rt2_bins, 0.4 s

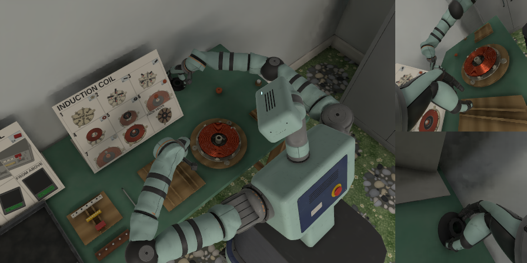R 772 -21 775, 0 0 -100, 94 35 0, 55, tips 12 5 105, 20 73 105, 5 73 105. L 427 214 878, -1 0 -100, -57 82 0, 15, tips 13 -20 105, 12 -59 105, 6 -37 62. Base. Camera -51 561 1960, 41 -35 -84, -65 -76 0

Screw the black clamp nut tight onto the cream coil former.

0 128 128 128 128 128 128 184 128 136 128 128 120 128 128 121 128 128 128 128 128 128 128 207 128 128 128 128 128 128 128 128 128 128 128 128
